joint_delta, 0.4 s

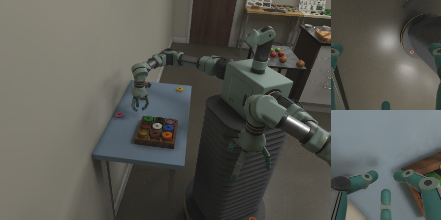R joints 81 59 -81 99 -133 112 91, 494 -368 79, 3 -2 -100, -4 100 -2, 30, tips 0 -23 147, 20 12 147, -20 12 146. L joints 128 72 -99 125 -114 133 -84, 329 353 265, 0 0 -100, 0 -100 0, 142, tips 0 82 147, 71 -41 147, -71 -41 147. Torso joints 331. Base. Camera 849 809 908, -34 -75 -57, -92 38 4

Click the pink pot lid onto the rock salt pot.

R500404492201505430350500t500500500i500499500m500500500 L500500500500500500500500 B500500500
